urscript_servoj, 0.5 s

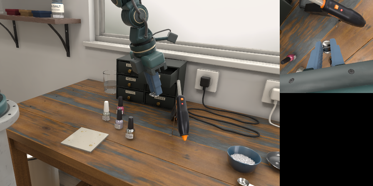R joints 32 27 124 0 8 0, 378 -239 149, 30 -19 -93, -53 -85 0, 17. Camera -197 -491 368, 83 44 -35, 48 -88 4
servoj([0.5655, 0.4741, 2.1660, -0.0014, 0.1371, -0.0029])
rq_move(215)

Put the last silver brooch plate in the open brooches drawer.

servoj([0.4742, 0.4807, 1.8441, -0.1304, 0.4566, -0.2378])
rq_move(255)
